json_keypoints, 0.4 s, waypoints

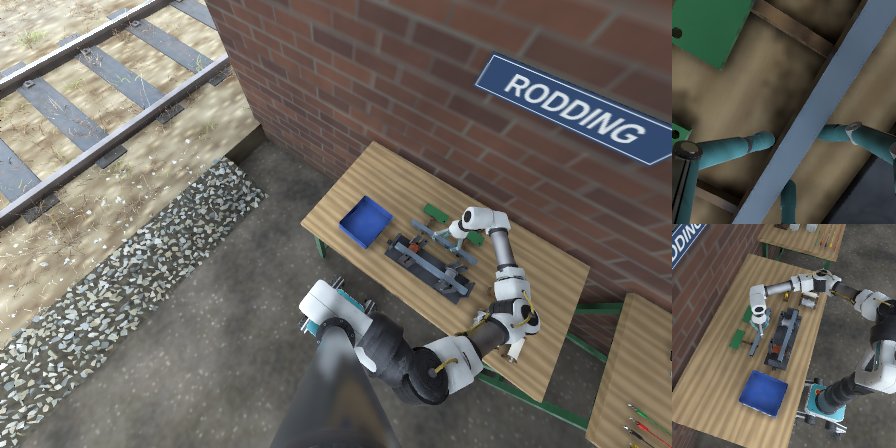R 617 -196 32, 0 0 -100, -100 0 0, 52, tips 0 -17 202, 32 24 200, -32 24 200. Base. Camera 24 26 1119, 28 22 -93, 61 -79 -1
{"arm": {"points": [616.6, -196.6, 152.0, 652.7, -196.5, 32.0, 580.4, -196.5, 32.0], "thumb": [0.0, -17.4, 201.8], "index": [32.2, 24.2, 200.1], "middle": [-32.0, 23.8, 200.2]}, "base": [0.0, 0.0, 0.000]}

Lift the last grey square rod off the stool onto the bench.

{"arm": {"points": [615.1, -196.5, 153.5, 658.4, -196.5, 33.4, 571.5, -196.5, 33.5], "thumb": [0.0, -32.9, 199.8], "index": [36.6, 21.7, 199.5], "middle": [-36.8, 21.1, 199.6]}, "base": [-0.1, 0.1, 0.000]}
